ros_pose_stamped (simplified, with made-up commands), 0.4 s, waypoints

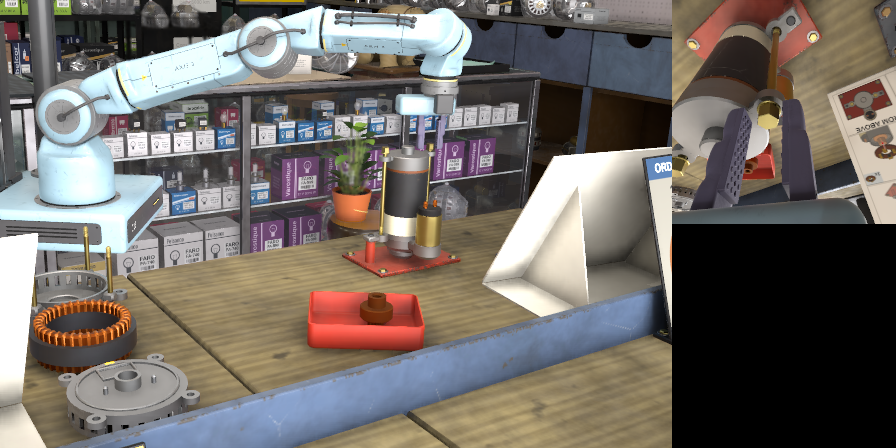R 764 -59 226, 0 0 -100, 98 19 0, 24. Base. Camera 615 -1600 527, -2 96 -29, 100 3 3
pose: {position: {x: 0.7641, y: -0.0593, z: 0.2257}, orientation: {x: -0.635, y: -0.772, z: 0.001, w: 0.000}}
gripper: {position: 0.0240}
base: {forward: 0.0000, left: 0.0000, turn_left: 0.000}

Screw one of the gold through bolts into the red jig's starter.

pose: {position: {x: 0.7589, y: -0.0512, z: 0.2251}, orientation: {x: -0.249, y: -0.968, z: 0.001, w: 0.001}}
base: {forward: -0.0001, left: 0.0000, turn_left: 0.000}
